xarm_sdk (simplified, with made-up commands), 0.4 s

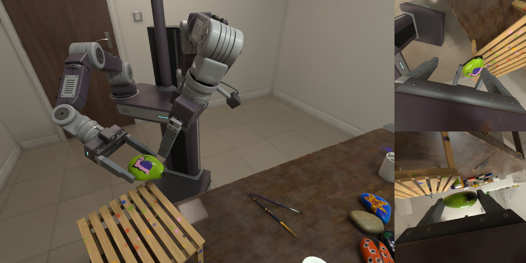R 510 240 939, 4 92 -38, -100 5 0, 85. L 452 321 1011, 1 -44 -90, 100 0 1, 110. Camera 827 547 1313, -77 -33 -55, -38 93 -4
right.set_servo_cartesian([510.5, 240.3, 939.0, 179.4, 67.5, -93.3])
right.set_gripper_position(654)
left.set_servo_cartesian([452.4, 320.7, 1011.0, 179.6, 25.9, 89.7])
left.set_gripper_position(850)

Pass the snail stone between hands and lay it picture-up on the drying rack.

right.set_servo_cartesian([587.4, 268.8, 933.8, 179.7, 67.9, -110.0])
right.set_gripper_position(577)
left.set_servo_cartesian([368.3, 350.9, 1053.1, 180.1, 26.1, 90.0])
